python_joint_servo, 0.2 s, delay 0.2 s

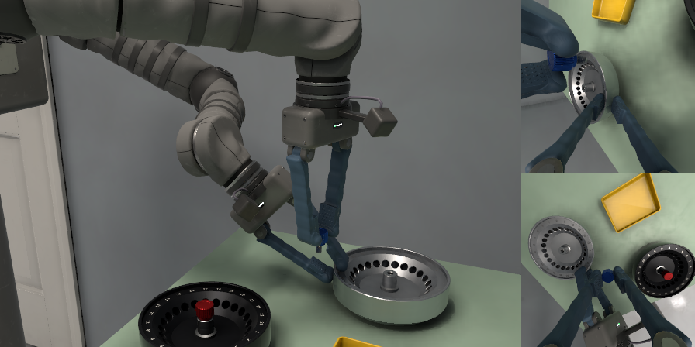R joints 92 -5 -107 37 -105 98 -149, 673 13 133, 0 0 -100, -35 -94 0, 20. L joints 59 23 -80 92 43 -94 20, 674 87 43, 72 11 -68, -67 -10 -73, 13. Camera 851 -579 407, -38 87 -31, 92 40 0
right.servo_j([1.612, -0.090, -1.864, 0.645, -1.832, 1.713, -2.593])
right.gripper.move(0.020)
left.servo_j([1.021, 0.398, -1.395, 1.612, 0.749, -1.645, 0.345])
left.gripper.move(0.013)

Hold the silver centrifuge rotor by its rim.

right.servo_j([1.603, -0.107, -1.862, 0.657, -1.835, 1.701, -2.557])
right.gripper.move(0.000)
left.servo_j([0.976, 0.407, -1.386, 1.723, 0.759, -1.770, 0.428])
left.gripper.move(0.010)
